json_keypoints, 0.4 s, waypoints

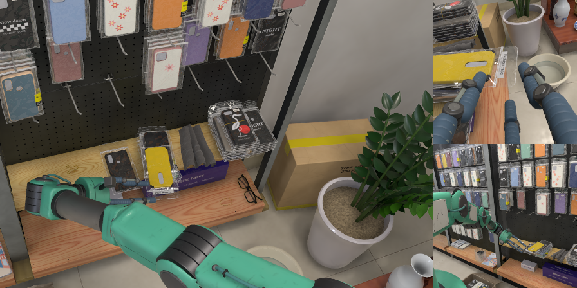R 870 246 94, 6 -90 -44, -85 -27 45, 51. Camera 101 517 1383, 54 -32 -78, -35 -93 15
{"arm": {"points": [863.1, 353.5, 146.2, 900.3, 255.5, 77.8, 839.3, 236.2, 109.7]}}

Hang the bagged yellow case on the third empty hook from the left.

{"arm": {"points": [895.5, 306.6, 146.1, 933.1, 208.5, 78.0, 872.5, 188.8, 110.4]}}
